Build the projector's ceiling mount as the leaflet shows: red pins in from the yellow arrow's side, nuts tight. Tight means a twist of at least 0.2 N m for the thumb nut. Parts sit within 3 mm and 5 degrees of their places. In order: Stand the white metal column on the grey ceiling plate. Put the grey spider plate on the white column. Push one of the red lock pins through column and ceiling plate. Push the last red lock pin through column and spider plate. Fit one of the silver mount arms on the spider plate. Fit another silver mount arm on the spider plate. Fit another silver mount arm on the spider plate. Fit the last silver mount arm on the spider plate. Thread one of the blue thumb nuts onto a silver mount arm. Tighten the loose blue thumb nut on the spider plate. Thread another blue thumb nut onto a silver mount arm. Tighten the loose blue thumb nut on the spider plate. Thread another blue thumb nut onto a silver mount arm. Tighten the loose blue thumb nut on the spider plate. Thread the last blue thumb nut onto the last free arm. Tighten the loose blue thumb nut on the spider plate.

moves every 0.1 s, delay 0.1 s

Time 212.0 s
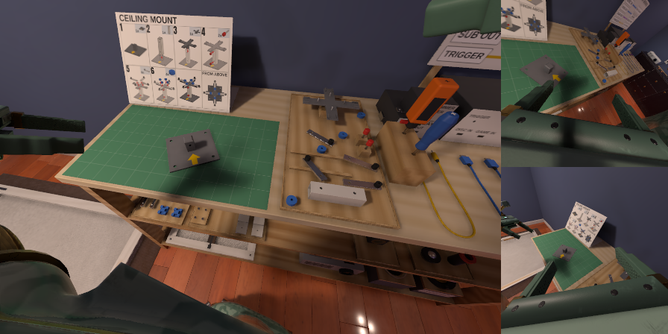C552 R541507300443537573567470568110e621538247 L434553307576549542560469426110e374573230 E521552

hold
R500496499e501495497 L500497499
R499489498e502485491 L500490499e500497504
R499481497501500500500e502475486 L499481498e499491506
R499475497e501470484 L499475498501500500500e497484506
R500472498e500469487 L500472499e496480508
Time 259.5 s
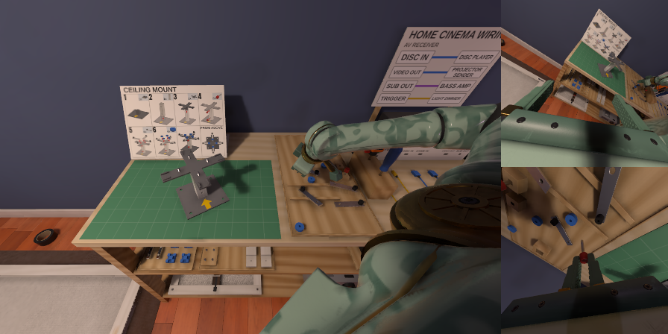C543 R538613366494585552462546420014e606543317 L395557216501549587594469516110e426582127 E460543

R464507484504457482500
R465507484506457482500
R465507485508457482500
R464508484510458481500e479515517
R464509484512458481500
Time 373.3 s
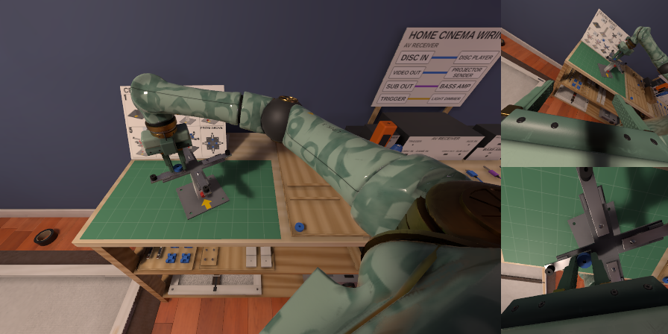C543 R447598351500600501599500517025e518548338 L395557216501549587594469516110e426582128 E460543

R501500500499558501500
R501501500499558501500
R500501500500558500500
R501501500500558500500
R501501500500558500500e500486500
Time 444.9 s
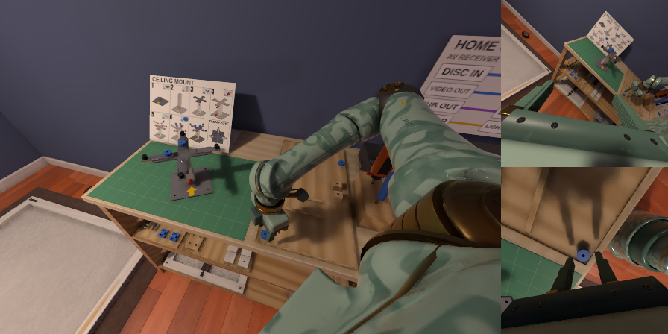C543 R511630317500600500544500410039e573545340 L395558216501549587594469516110e426582128 E460543

R500515501
R500510501500499500500e496501502
R500505500
hold
hold
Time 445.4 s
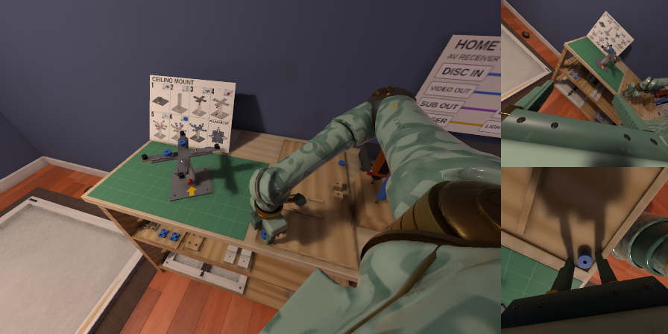C543 R511633317500600500545500411039e572546340 L395558216501549587594469516110e426582128 E460543

R500500500500500500461
hold
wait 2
R501499500
R501495500
R500488500
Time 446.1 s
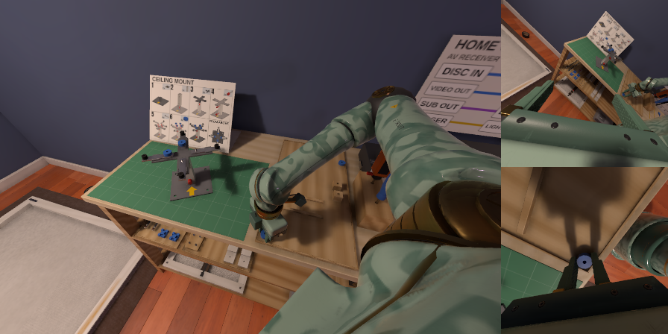C543 R511633317500600500545500411025e572546340 L395558216501549587594469516110e426582128 E460543

R500482499
R500482499
R500486500
R500491500
hold
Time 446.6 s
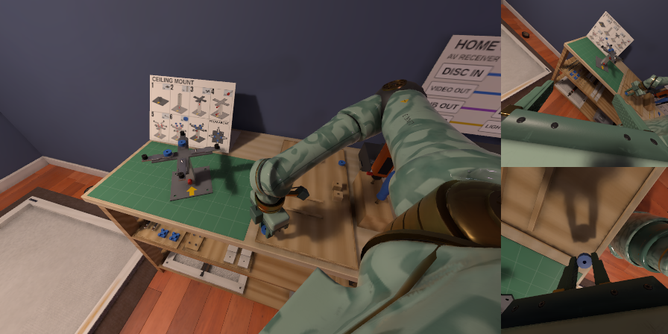C543 R511625317500600500545500411025e574542339 L395557216501549587594469516110e426582128 E460543

hold
hold
hold
R496497503502498502500
R490494507505494504500
R482489514509488505500
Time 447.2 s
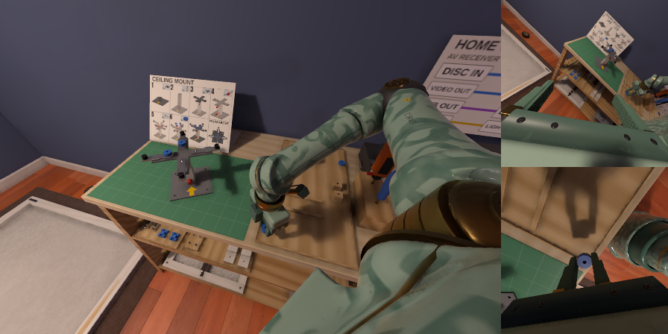C543 R510624318498600502547503412025e574542339 L395557216501549587594469516110e426582128 E460543

R474485519513481507500
R467481524517473507500
R463479527520467506500
R461478528520463503500
R462478527520460499500e484489504
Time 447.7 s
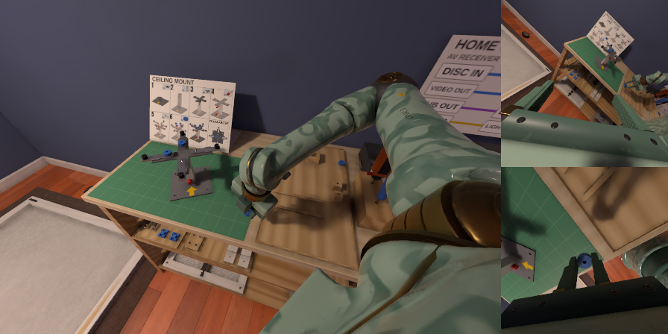C543 R492614331480594527582531453025e567539342 L395558216501549587594469516110e426582128 E460543

R463478526519458495500
R464478524517457492500
R465478523515457489500
R466479523513457486500
R466479523510457484500
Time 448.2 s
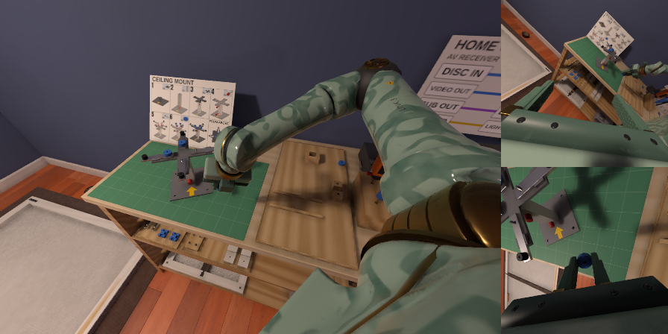C543 R473603344471590533593517533025e556533343 L395558216501549587594469516110e426582128 E460543

R466480522507458483500
R466479522503458482500
R467479522500459481500
R467479521495461480500
R468481521492465481500
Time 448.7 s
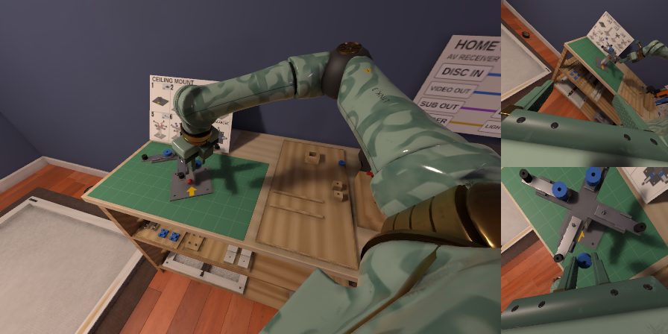C543 R455593356484597516545493589025e536528342 L395558216501549587594469516110e426582128 E460543

R471490518490472484500
R477501514491479487500
R487509509495488493500
R496511504
R502507502
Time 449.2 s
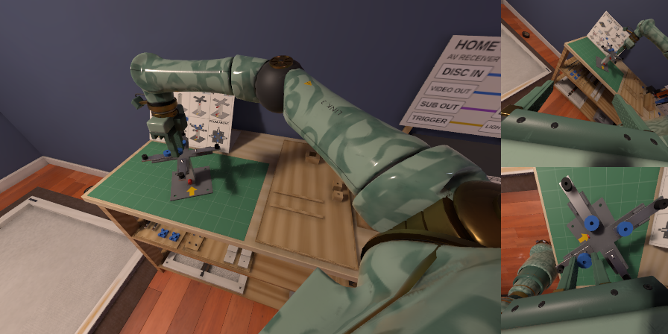C543 R446593362500600500513500599025e513534336 L395558216501549587594469516110e427582128 E461543

hold
hold
R500500500
hold
hold
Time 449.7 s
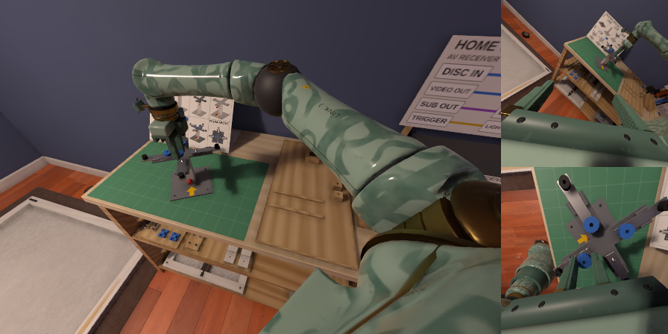C543 R446594362500600501513500599025e513534336 L395558216501549587594469516110e426582127 E460543

hold
R500500500
R501502500499500499500
R501504500
R501505499
R502505499
R502505499
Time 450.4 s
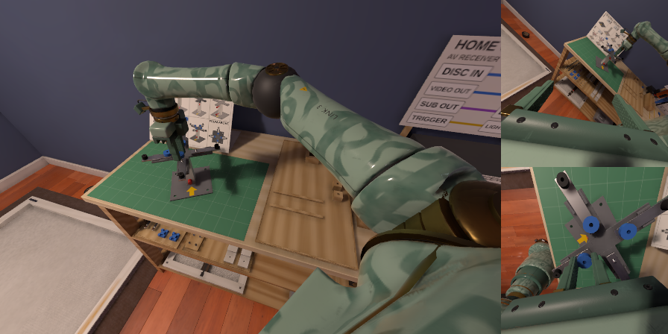C543 R446596362500600500513500599025e513535336 L395558216501549587594469516110e426582127 E460543

R502505499
R502505499
R502504500
R501503500
R501504500
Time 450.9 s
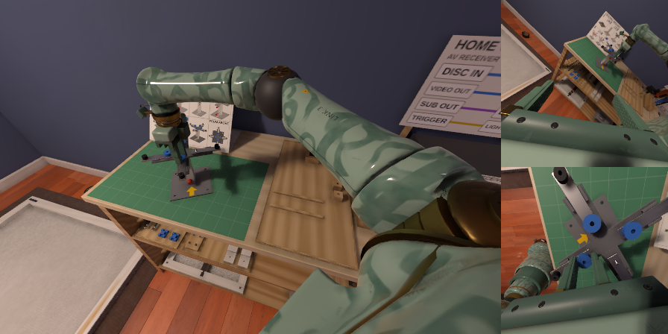C543 R447598362500600500513500599025e514536336 L395558216501549587594469516110e426582128 E460543

R500500500
hold
hold
R501500500
hold
hold
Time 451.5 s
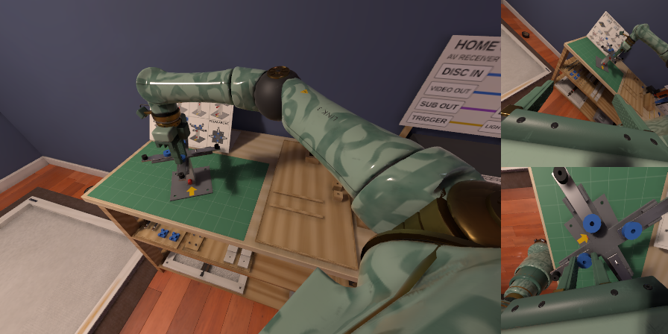C543 R447598362500600500513500599025e514537336 L395558216501549587594469516110e426582128 E460543

R501500501500515500500
R500500501500531500500
R500500501500544500500
R500500501501552500500e497490498
R501500501501557500500
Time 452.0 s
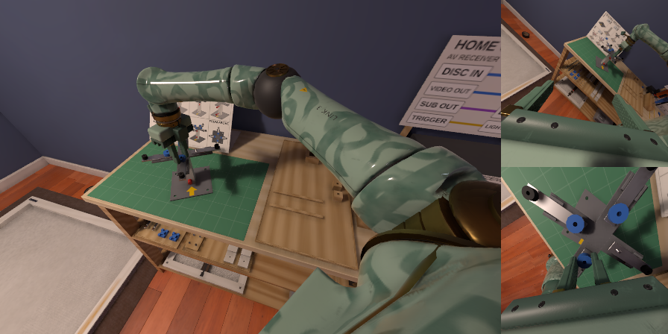C543 R447598362500600500567500575025e513534336 L395558216501549587594469516110e426582128 E460543

R501500500500558500500
R500500500500558500500e497489496
R500500500500557500500e497492497
R500500500500557500500e499498499
R501500500500558500500
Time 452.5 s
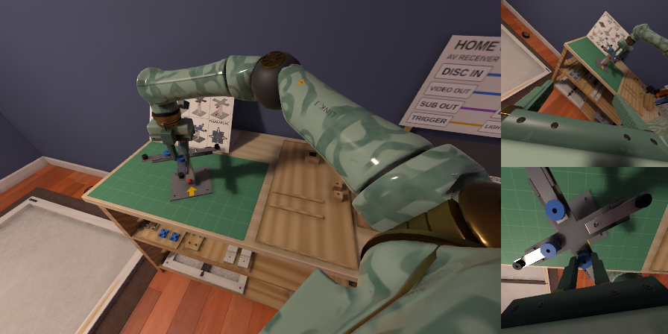C543 R447598362500600499595500468025e512530335 L395558216501549587594469516110e426582128 E460543

R501500500500558500500e499501501
R500500500500558500500
R500500500500558500500e500503501
R500500500500557500500
R501500500500557500500e499499500
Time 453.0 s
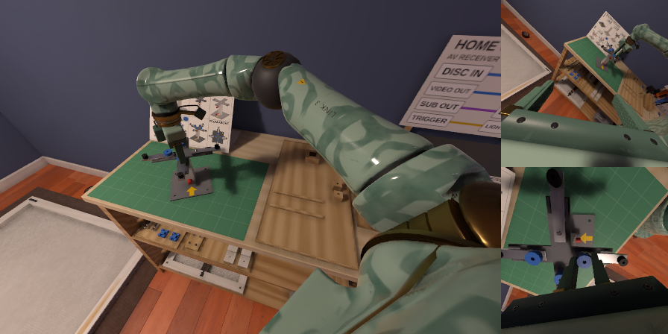C543 R447598362500600500529500404025e512530335 L395558216501549587594469516110e426582128 E460543

R501500500500558500500e500502501
R501500501500558500500
R501500501500558500500e498500500
R500500500500558500500e499501500
R500500500501558500500
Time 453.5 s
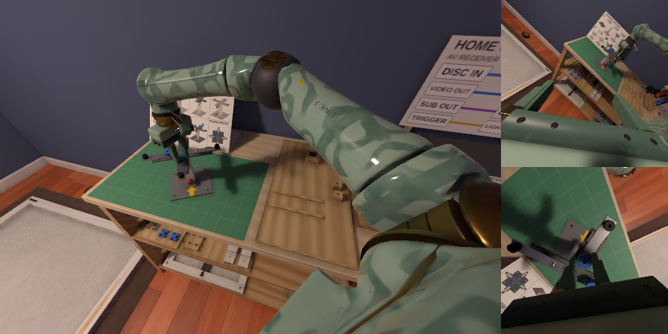C543 R447598362500600499430500428025e512530335 L395558216501549587594469516110e426582128 E460543

R500500500500557500500e499503501
R501500501500557500500
R501500501500558500500e500499500
R500500500500558500500e500501500
R500500500501558500500
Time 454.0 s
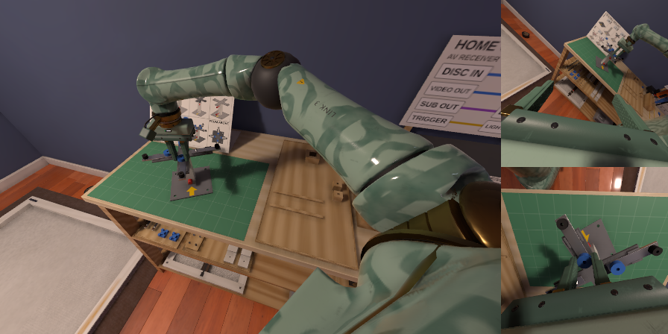C543 R447598362500600499403501525025e512530335 L395558216501549587594469516110e426582128 E460543

R501500501501557500500
R501500501500549500500
R501500501500538500500
R501500500501522500500
hold
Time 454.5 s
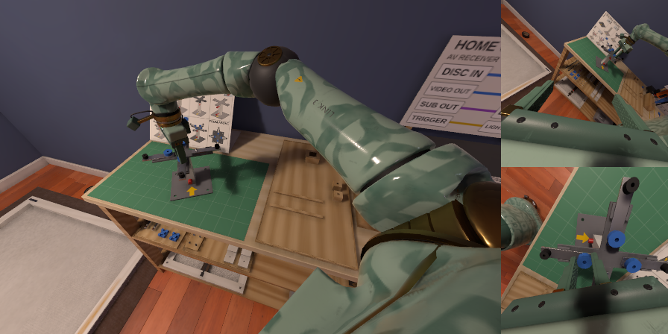C543 R447598362500600500449500586025e511528334 L395558216501549587594469516110e426582128 E460543

R501500501500501500500
hold
hold
R500500500500500500512
hold
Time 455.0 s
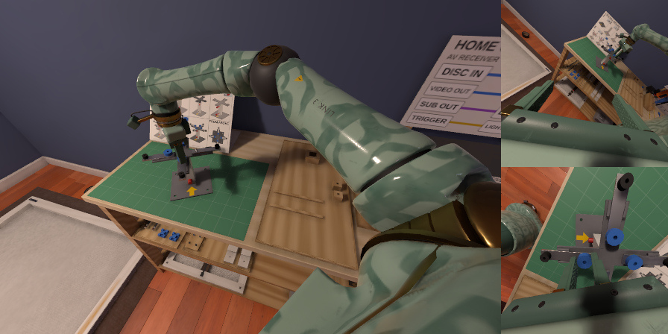C543 R447598362500600499450501586037e511528334 L395558216501549587594469516110e426582128 E460543

R500500500
hold
R500499500501498500500
R500500500501485500500
R501500499500470500500
R501500499499456500500
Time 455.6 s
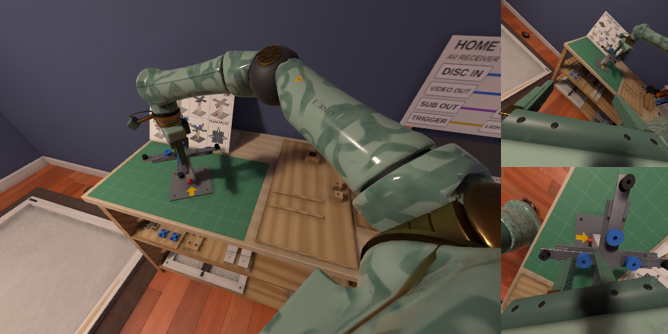C543 R447598362500600500432500573037e512529334 L395558216501549587594469516110e426582128 E460543

R500499500500447500500
R500499500500443500500
R500500499500442500500
R500500499500442500500e501508502
R500500500500442500500
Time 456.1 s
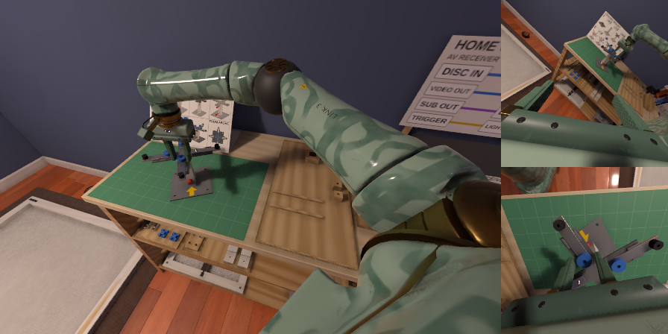C543 R447598362500600500400500491037e514535336 L395558216501549587594469516110e426582128 E460543

R500500500500442500500
R500500500500442500500
R501500500500442500500
R501499500501442500500e502506501
R500499499501442500500
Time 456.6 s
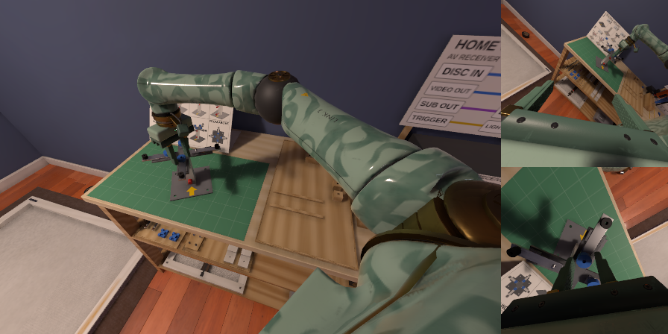C543 R447598362500600500470500405037e514540337 L395558216501549587594469516110e426582127 E460543

R500500499500442500500
R500501499500442499500
R500500500500442500500
R500499500500442500500
R501499500500442500500
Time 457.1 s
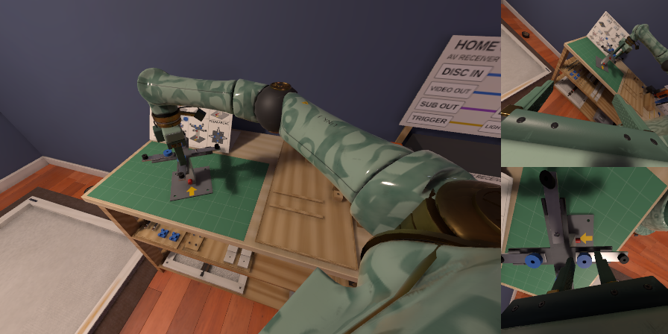C543 R447598362500600499569499428037e514545337 L395558216501549587594469516110e426582128 E460543

R500499500501442500500e500505500
R500500499501442500500
R500499500500442500500
R500500500500442500500
R500500500500442500500
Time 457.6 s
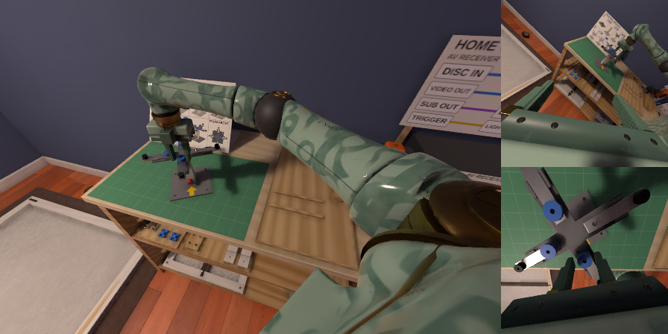C543 R447598362500600500596500526037e513549336 L395558216501549587594469516110e426582128 E460543

R500500500500443500500
R500500499500451500500
R500500499500462500463
R500500500500478500500
R501499500
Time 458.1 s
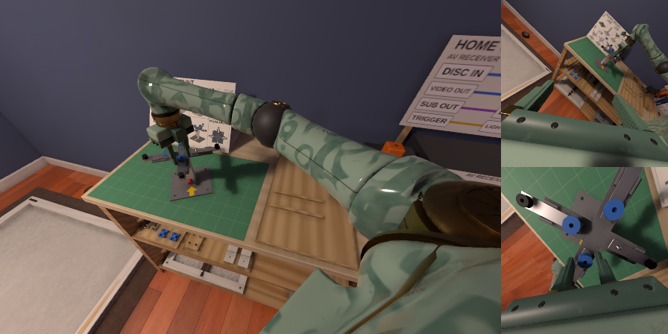C543 R447598362501600500550500586024e513552335 L395558216501549587594469516110e426582128 E460543

hold
R500499500500503500500
R500499500500515500500
R500499500500530500500
R501499500500544500500e504491502
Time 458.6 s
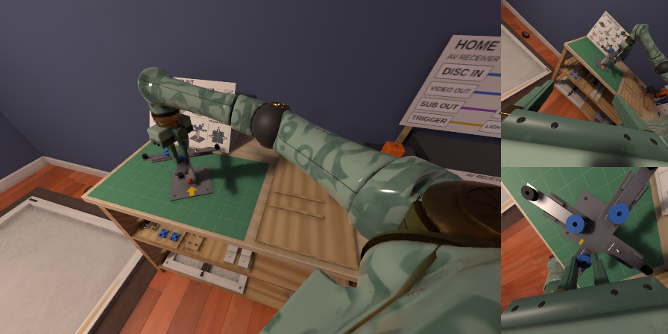C543 R447598362500600499562500579024e513552336 L395558216501549587594469516110e426582128 E460543

R501499500500553500500
R501500500500558500500
R501500500500559500500
R501500500500559500500
R501500500500558500500
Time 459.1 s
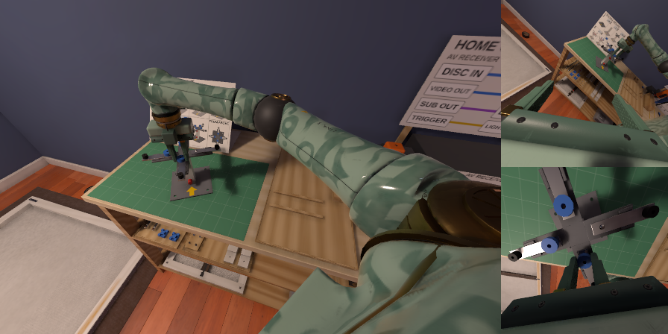C543 R447598362500600500598500480024e514547337 L395558216501549587594469516110e426582128 E460543

R501500500500558500500
R500500500500559500500e501488500
R500500500500559500500
R500500500500558500500
R501500500500558500500
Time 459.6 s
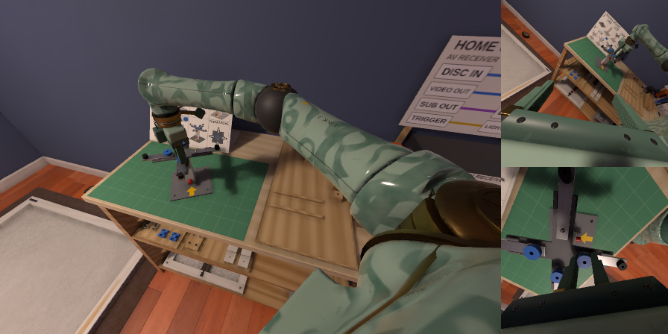C543 R447599362500600500529500404024e514542337 L395558216501549587594469516110e426582128 E460543

R501500500500559500500
R501500500500559500500
R500500500500558500500
R500500501500558500500e498488498
R501500501500559500500
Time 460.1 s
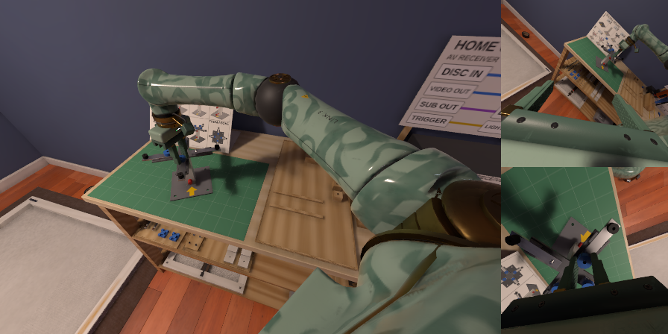C543 R446599362500600500438500421024e514538337 L395558216501549587594469516110e426582128 E460543

R501500501500559500500
R501500501500558500500
R501500501500558500500
R501500501500559500500
R500500500501559500500e496489497
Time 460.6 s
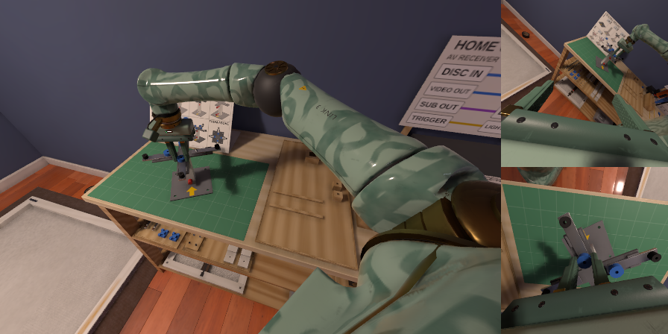C543 R447599362500600499404500528024e513533336 L395558216501549587594469516110e426582128 E460543

R500500500501557500500
R501500501500549500500
R501500501500539500500
R501500501501522500500e498494498
R501500500501508500500
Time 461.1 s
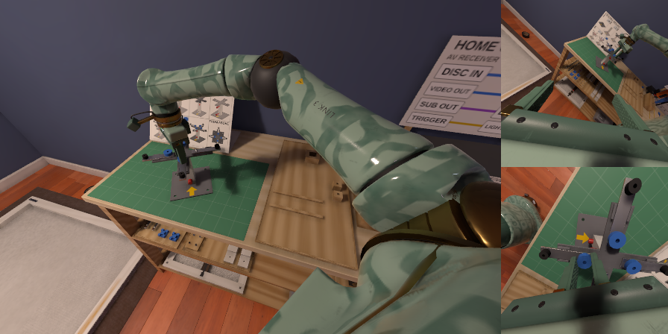C543 R447599362500600499452501588024e512529334 L395558216501549587594469516110e426582128 E460543

hold
hold
R500500501500499500513
hold
hold
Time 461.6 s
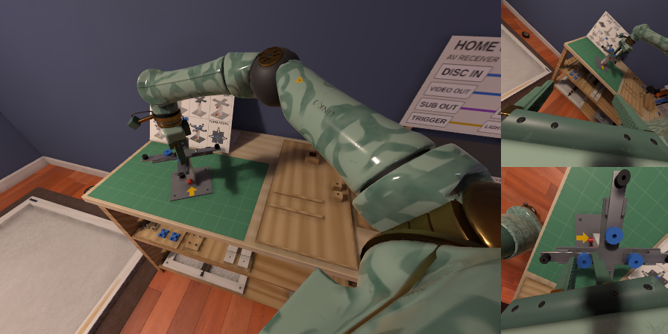C543 R447599362500600499452501588037e511529334 L395558216501549587594469516110e426582128 E460543

hold
R500499499500498500500
R501499499500485500500
R501500500500470500500
R500500500500456500500
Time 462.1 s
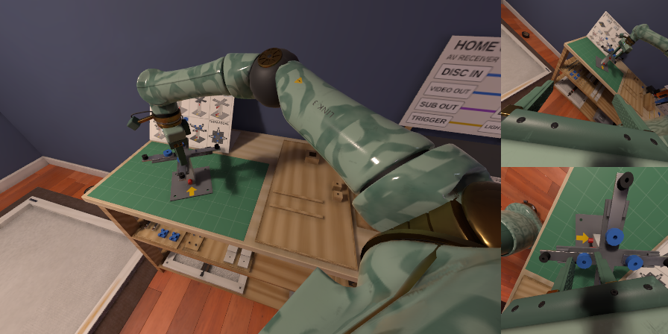C543 R447599362500600499440501580037e512530335 L395558216501549587594469516110e426582128 E460543

R500500500500447500500
R500500500500443500500e502507502
R501500500500442500500
R500499499500442500500
R500499499500442500500
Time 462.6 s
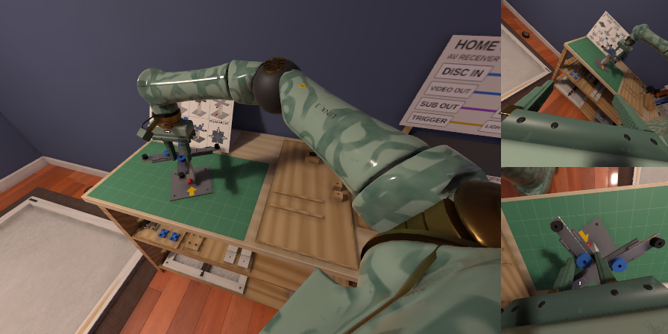C543 R447598362500600499401500483037e513534336 L395558216501549587594469516110e426582128 E460543

R500500500500442500500
R501500500500442500500
R501500500501442500500e500507502
R500500499501442500500
R500499499500442500500
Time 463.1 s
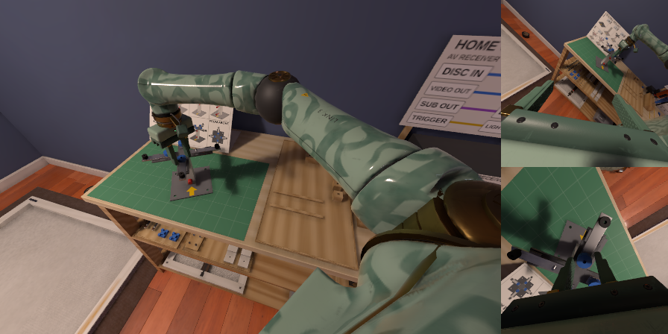C543 R447599362500600500457500410037e514539337 L395558216501549587594469516110e426582127 E460543

R500500500500442500500
R500500500500442500500
R500500500500442500500
R500499499500442500500
R500500499501442500500e499505500
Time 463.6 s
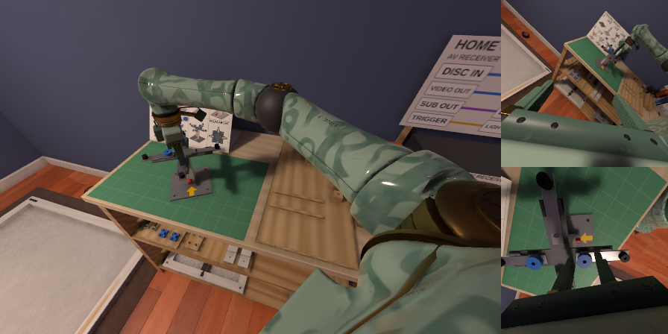C543 R447598362500600499567499426037e514545337 L395558216501549587594469516110e426582128 E460543

R500500500501442500500
R501500500500442500500
R501500500500442500500
R500499500500442500500
R500499499500442500500
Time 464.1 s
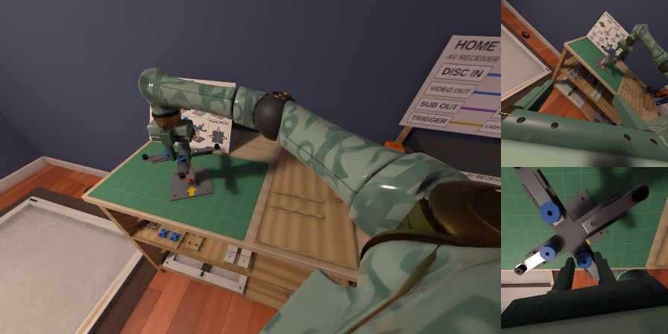C543 R447599362500600499597500523037e513549336 L395558216501549587594469516110e426582127 E460543

R500500500500443500500
R500500500501451500500
R500500500501462500463
R500499499500478500500
hold
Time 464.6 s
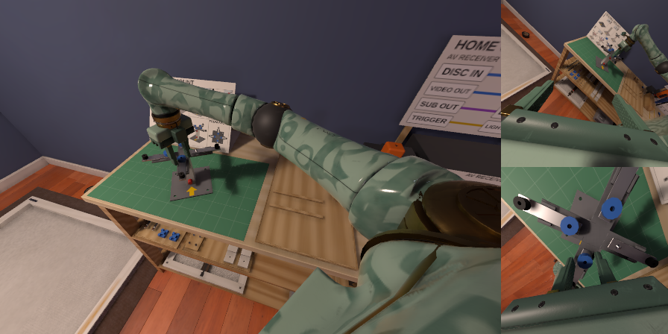C543 R447599362501600500555500584026e513553335 L395558216501549587594469516110e426582128 E460543

R500499499500499500500
R500499500500502500500
R501499500500515500500
R501499500500530500500e503493502
R501499500500544500500
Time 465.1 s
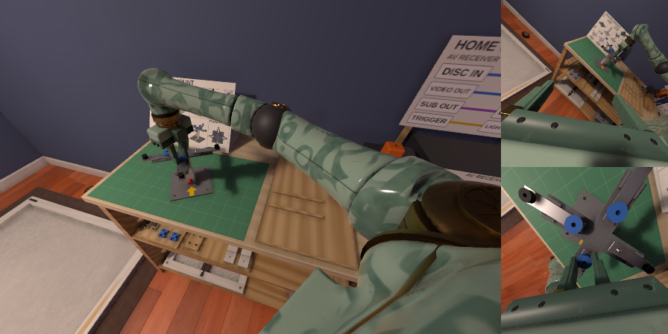C543 R447599362501600500564500577026e513551336 L395558216501549587594469516110e426582128 E460543

R501499500500553500500
R500500500500557500500
R500500500500558500500
R501500500500558500500
R501499500500559500500
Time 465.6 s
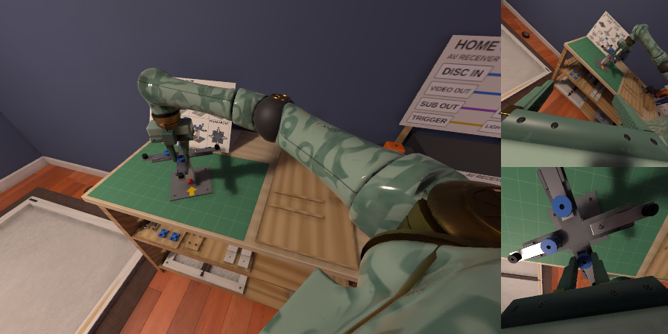C543 R447599362501600500598499478026e514547336 L395558216501549587594469516110e426582128 E460543

R501500500500559500500e502489501
R501500500500558500500
R501500500500558500500
R500500500500558500500
R500500500501558500500
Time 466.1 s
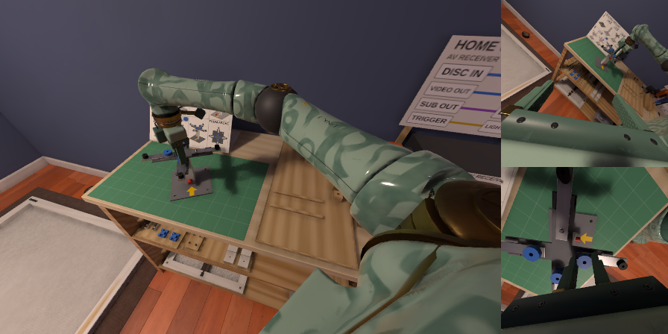C543 R447599362500600499538499407026e514543337 L395558216501549587594469516110e426582128 E460543

R501500500501558500500
R501500501500558500500
R501500501500558500500e498488499
R500500501500558500500
R500500501501559500500
